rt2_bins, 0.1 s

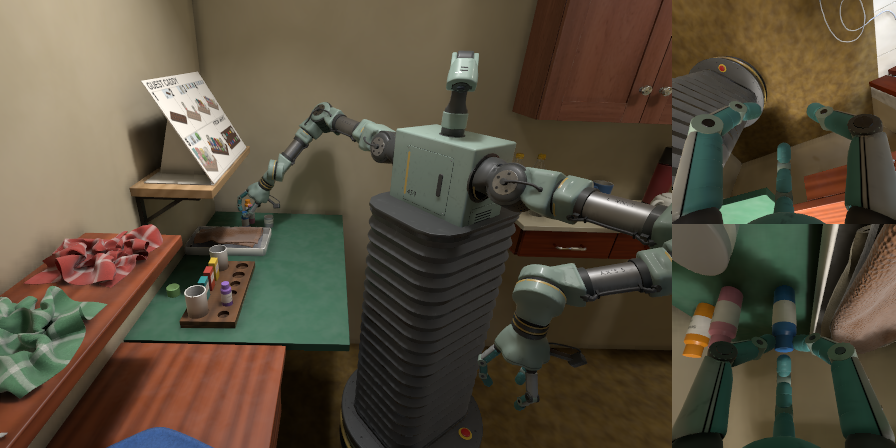R 350 -726 888, 45 -41 -79, 88 38 30, 20, tips 0 -19 146, 16 10 146, -14 8 145. L 245 415 905, 0 0 -100, 50 87 0, 60, tips 0 38 146, 33 -19 146, -33 -19 146. Base. Camera 857 648 1511, -52 -74 -43, -82 57 4

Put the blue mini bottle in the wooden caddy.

0 128 128 128 128 128 128 246 128 128 128 128 128 128 128 128 128 128 128 128 128 128 128 148 128 128 128 128 128 128 128 128 128 128 128 128
